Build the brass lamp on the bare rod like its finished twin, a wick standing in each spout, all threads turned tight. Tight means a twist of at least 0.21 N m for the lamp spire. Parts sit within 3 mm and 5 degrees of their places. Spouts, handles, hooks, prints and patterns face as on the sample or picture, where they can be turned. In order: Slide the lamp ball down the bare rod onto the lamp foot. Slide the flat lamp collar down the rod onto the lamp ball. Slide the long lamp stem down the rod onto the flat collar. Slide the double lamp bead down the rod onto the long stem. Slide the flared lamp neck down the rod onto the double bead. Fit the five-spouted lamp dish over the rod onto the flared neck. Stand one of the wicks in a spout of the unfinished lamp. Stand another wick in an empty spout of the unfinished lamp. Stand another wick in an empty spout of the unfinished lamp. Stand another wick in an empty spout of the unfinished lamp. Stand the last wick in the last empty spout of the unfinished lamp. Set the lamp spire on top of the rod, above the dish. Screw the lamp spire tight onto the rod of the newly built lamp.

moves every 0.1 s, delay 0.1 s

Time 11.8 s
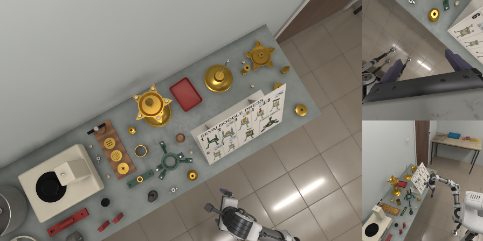C585 R543764185489599505517497598110e612758141

hold
R500499500
R500496500e500496500
R500491500e500491500
R500487500e500486500
R500484500e500483500
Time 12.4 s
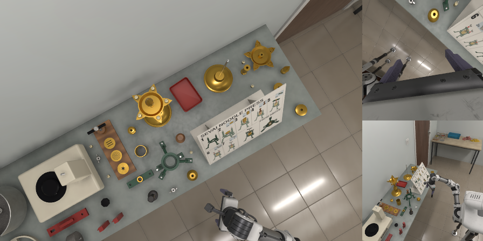C585 R543762185489599505517497598110e612754141

R500480500e500480500
R500475500e499477500
R500473500e498476500
R500475500e498477500
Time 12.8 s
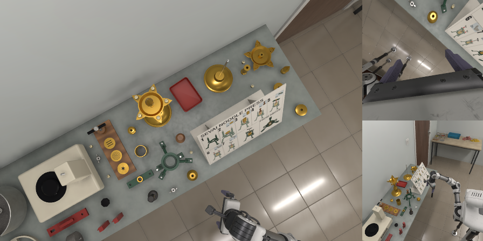C585 R543753185489599505517497598110e611745141

R500478500e499479500
R500481500e500480500
R500480500e500480500
R500481500e501480500
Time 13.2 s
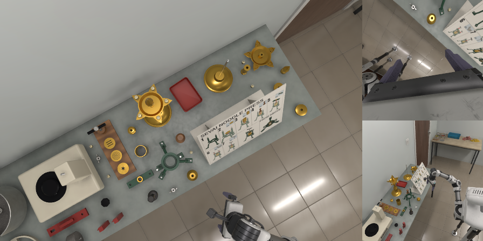C585 R543743185489599505517497598110e611737141

R500479500e500479500
R500480500e500479500
R500480500e500480500
R500480500e500480500
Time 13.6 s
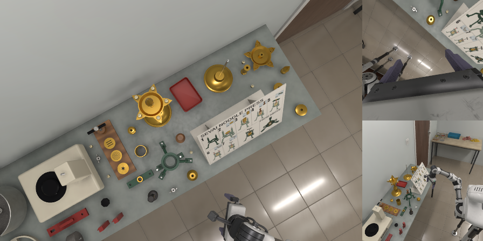C585 R543735185489599505517497598110e611728141

R500480500e500480500
R500480500e500480500
R500480500e500480500
R500480500e500480500
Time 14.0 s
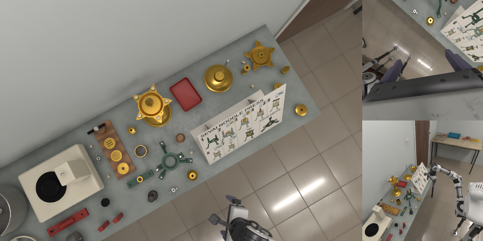C585 R543726185489599505517497598110e611720141

R500480500e500480500
R500481500e500480500
R500481500e500480500
R500481500e500481500
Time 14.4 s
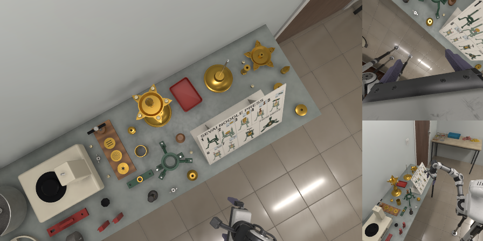C585 R543719185489599505517497598110e611713141

R500481500e500481501
R500480500e500480501
R500479500e500479500
R500479500e500479500
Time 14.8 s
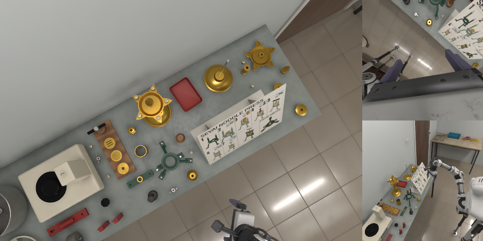C585 R543710185489599505517497598110e611703141

R500479500e500479500
R500479500e500479500
R500480500e500479500
R500480500e500479500
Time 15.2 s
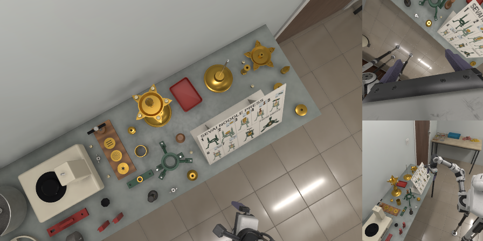C585 R543701185489599505517497598110e611694141

R500479500e500479500
R500480500e500480500
R500483500e501481500
R500488500e503484500
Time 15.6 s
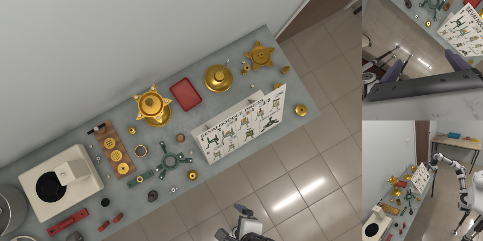C585 R543693185489599505517497598110e611686141

R500492500e502489500
R500496500e501496500
hold
hold
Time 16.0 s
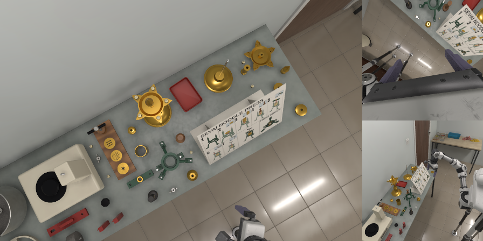C585 R543690185489599505517497598110e612683141

hold
R500499500501499500500
R499499502502497500500
R499499504504495501500
R498498506506493501500e503501498
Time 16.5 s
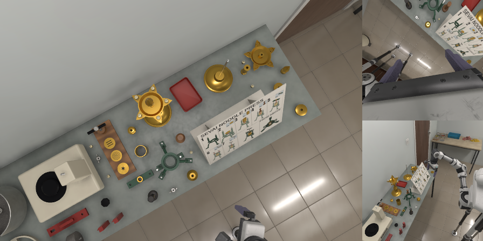C585 R542690186489599507514495599110e612684142

R498497507508491501500e504500497
R498496508510489501500e504500497
R498495510512487501500e506502497
R498493512513485501500e506503497
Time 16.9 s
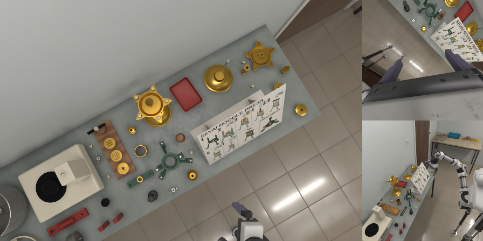C585 R542689189486597517500483598110e614684140

R497491513515483500500e506502496
R497489514518481499500e507503496
R497487515521480497500e508504495
R498484515523479495500e509504495
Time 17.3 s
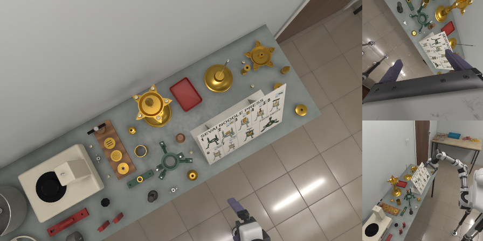C585 R541685195480592535475461589110e617685139

R498480515525478493500e509504495
R498476515527477492500e509504494
R499473515529476489500e510505493
R500469515532477486500e511505492
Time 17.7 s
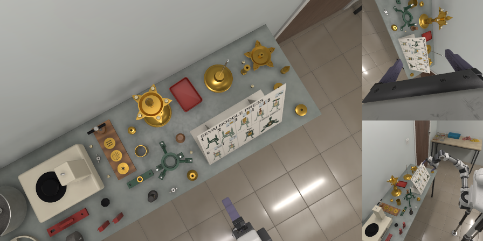C585 R540676201475577559445439557110e620687136

R502464516536479483500e513506491
R504460517542481479500e515508489
R507455518547484474500e518510486
R507453515551487470500e520512484
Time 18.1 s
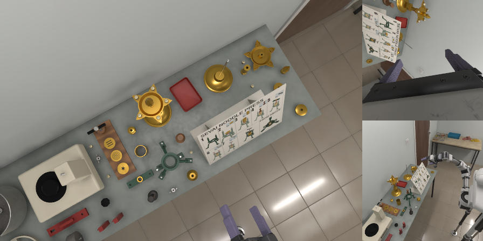C585 R541661208470546584417444502110e626690132

R504454508552490468500e520511482
R499457498552492465500e519511482
R492463490550494463500e516512485
R485471485548496463500e511510489
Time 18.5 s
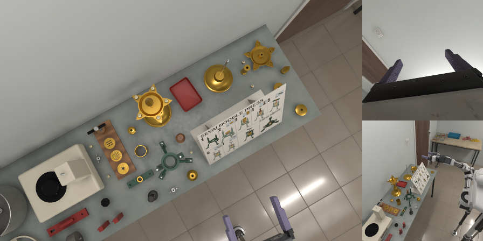C585 R541643210466494594406504466110e633694125

R478480483545498462500e508507492
R473491482543499462500e506507495
R469502480541499462500e504507498
R466513478540499461500e504507498
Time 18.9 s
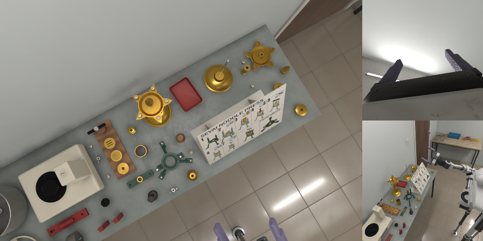C585 R531636202448463577429569486110e636697122

R465523477539499461500e504506498
R466533476538498462500e503506498
R469542477536498462500e503505498
R473550480534498463500
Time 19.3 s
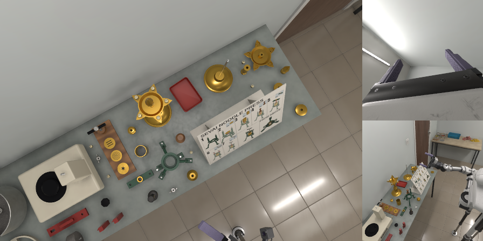C585 R517648193424463554477592531110e638699121

R477555482532497464500
R481559484530496465500
R487560487528496467500
R492560490526495469500e502504498
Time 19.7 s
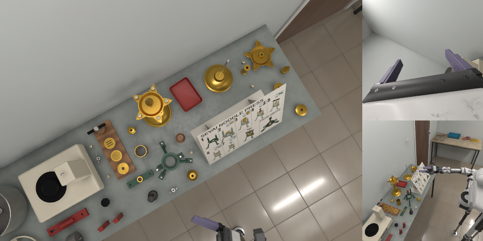C585 R509671186408488537518570569110e639700119

R497558493523495471500e502506499
R501555496520495473500
R504551497518495476500
R506546498516495478500e502501498
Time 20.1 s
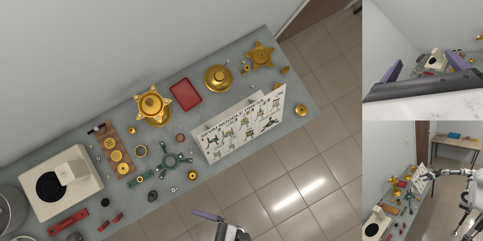C585 R508695183406516530533534588110e640702119

R507539499514496481500e501502499
R507533500511496484500e501501499
R507527500509497487500e500500499
R506521500507498489500e501500499
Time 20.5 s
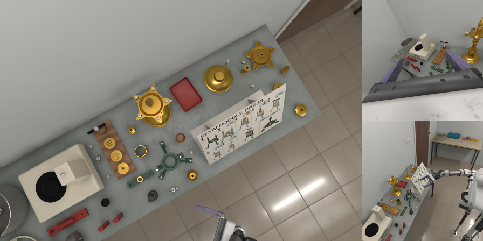C585 R511710182410533528533510594110e640703118

R505514500504498493500e500499499
R503507500502499496500e499499500
hold
R500500500
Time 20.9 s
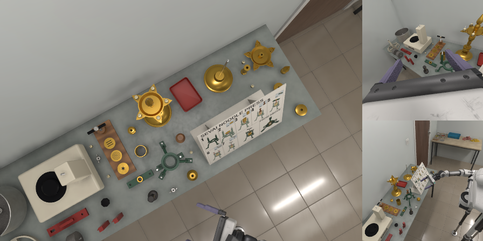C585 R514716182413541528531500595110e640703118

hold
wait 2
Re500511505
Re501522509
Re501528511
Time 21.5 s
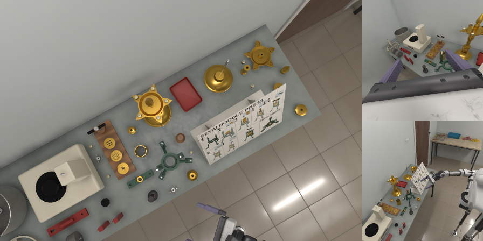C585 R514716182413541528531500595110e641707120

Re500529511
R500502501500501499462e499522509
R500506504499502498500e498503504
R499512509498504495500e497486502
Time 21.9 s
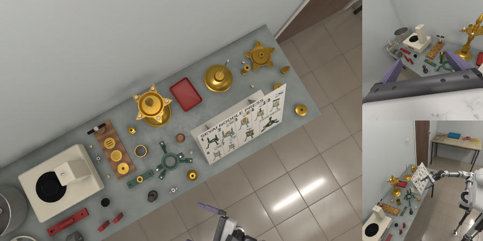C585 R513717183414542529532500595110e640715123

R497521514497507492500e493472503
R497530519496509490500e489471507
R499538523495511489500e487469508
R503545523494512489500
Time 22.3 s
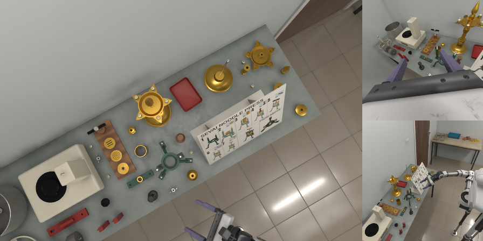C585 R513727189423553535541500591072e636704126

R508549520495512491500
R511552517496512493500e492491507
R510553515496513495500e495509512
R506554512496514496500e492518518
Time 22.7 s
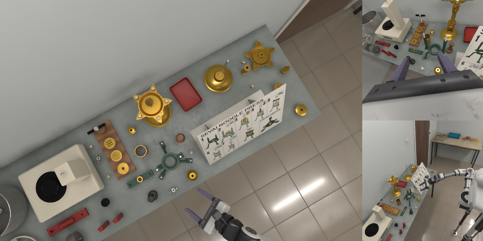C585 R517747197437564544557500582072e632700129

R504555510496516496500e492525521
R503555508496518496500e490535524
R502555508496519497500e490542524
R502556508495519497500
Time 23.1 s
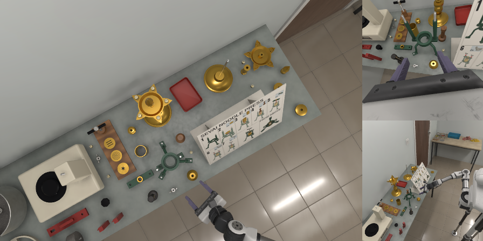C585 R519767201450569552572500569072e630709136

R502555508495518497500
R502553507496517497500
R502547507496516498500e483535515
R502538505496513498500
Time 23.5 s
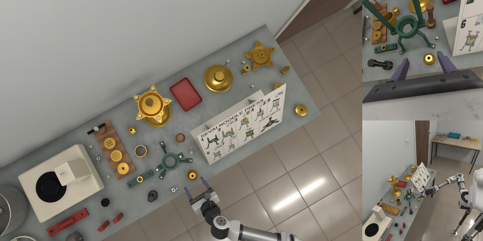C585 R520792204469574560589500546072e622731146

R502527504497509498500
R501517502499506499500
R501510501499504500500
R501505501
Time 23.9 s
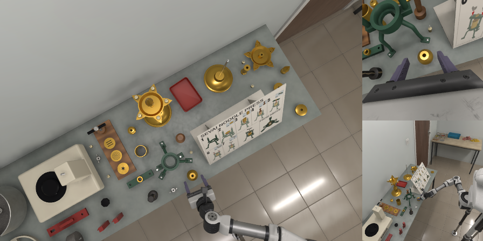C585 R521802206478576561594500534072e619737149

R500502501
hold
R500500500
hold
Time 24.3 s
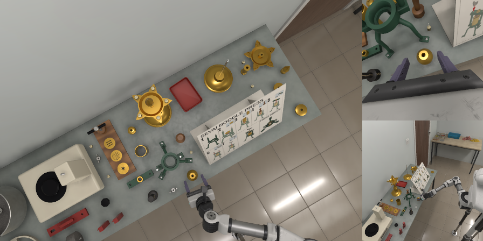C585 R521803206478577560594500534072e619738149

hold
R499504502
R498510505
R497515507
R497518507
R498519506e493508503
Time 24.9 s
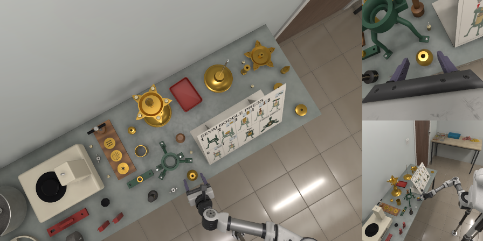C585 R520807208478577560594500533072e617742150

R498519505
R499515504
R499512502
R499507502
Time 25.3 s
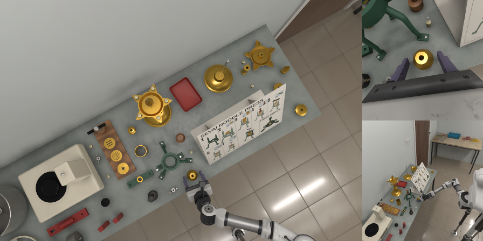C585 R520815210478577560594500534072e615745150

R499505501
hold
R500501500
hold
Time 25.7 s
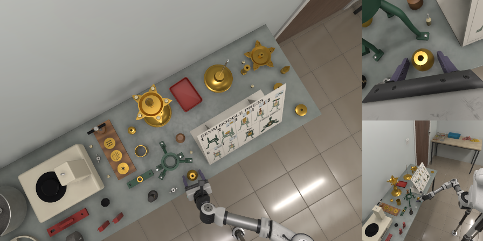C585 R519816210478577560594500534072e615746150

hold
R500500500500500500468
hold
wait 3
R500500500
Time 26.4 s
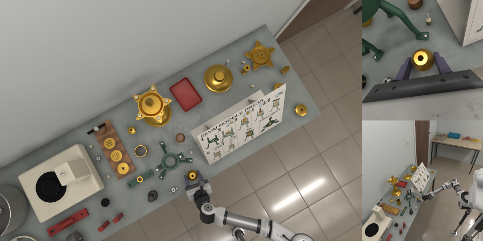C585 R520816210478577560594500534053e615746150

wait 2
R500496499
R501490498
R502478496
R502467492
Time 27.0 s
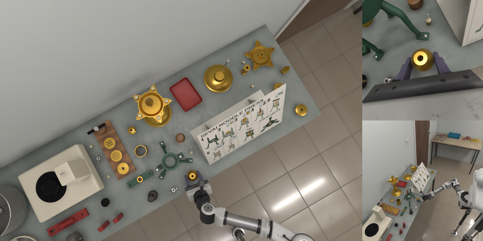C585 R520814210478577560594500534053e616744150

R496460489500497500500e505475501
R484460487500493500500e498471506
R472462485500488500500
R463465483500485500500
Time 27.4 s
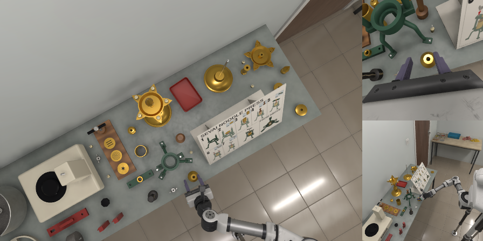C585 R516798205474577559592501540043e616733152

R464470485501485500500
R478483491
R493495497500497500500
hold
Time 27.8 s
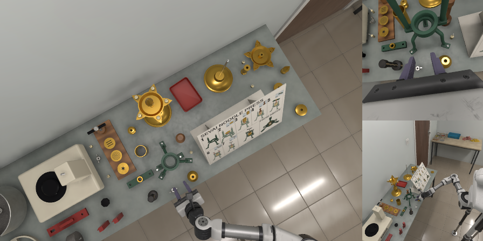C585 R504788201465576555584500554040e612728155

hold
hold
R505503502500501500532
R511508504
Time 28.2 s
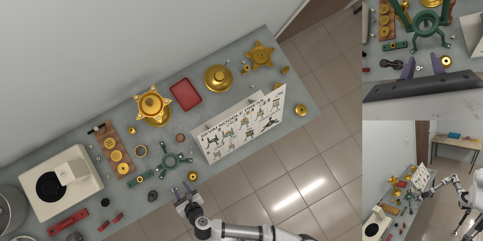C585 R505789201465577554584500554040e612728154

R520514507500502500500
R526519509500503500500
R529521511500504500500
R527520510500503500500e516507487
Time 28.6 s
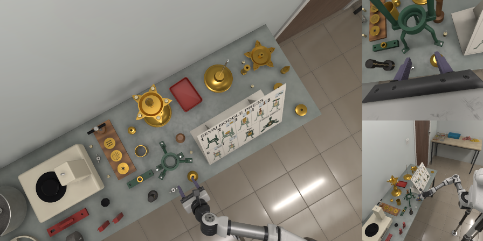C585 R515796204467577555586500550072e619732149

R521515507500502500500
R514510505500502500500
R509506503
R505504502
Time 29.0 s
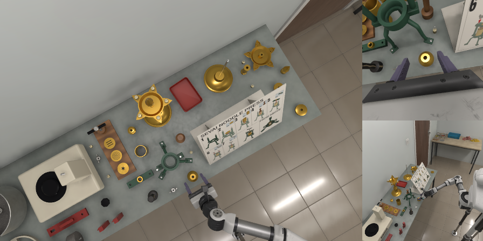C585 R521801206469577556588501548072e622734146

hold
hold
R500500500
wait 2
R499505501
R498512501
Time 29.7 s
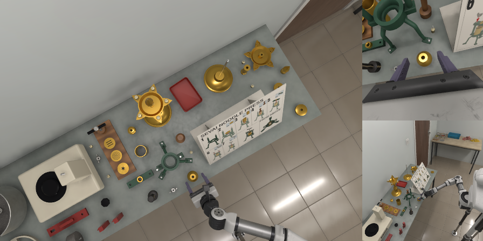C585 R522802207469577556588500548072e622734146

R497518502
R496522503
R497522504e493514503
R497520504e493511503
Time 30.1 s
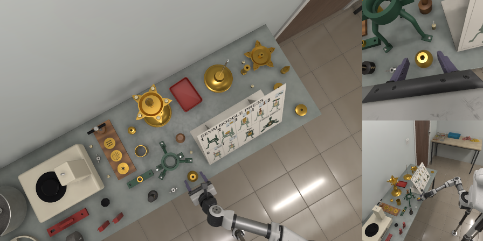C585 R521810208469577556588500548072e620741147

R498517504
R498513502
R500509502
R499506501
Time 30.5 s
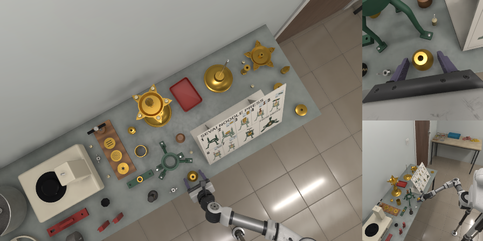C585 R520816209469577556588500548072e619744147

hold
hold
hold
R501500500500501500468
hold
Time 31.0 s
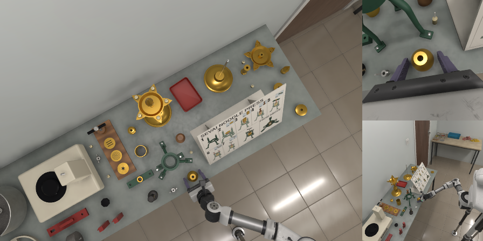C585 R520817209469577556588500548072e619745147

hold
hold
hold
hold
